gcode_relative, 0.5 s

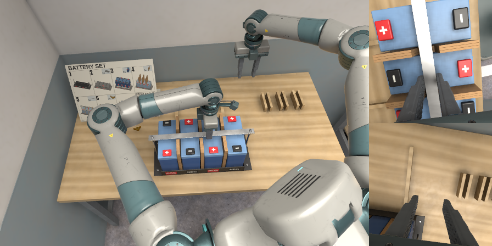R 735 -198 247, 0 0 -100, -18 -98 0, 50. L 517 34 189, 0 0 -100, -98 18 0, 24. Base. Camera 14 195 1072, 55 -7 -84, -22 -97 -6

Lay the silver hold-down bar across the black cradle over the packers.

T2 G91 G1 X-0.2 Y1.7 Z-5.1 A0.0 B0.0 C0.0 S0.0
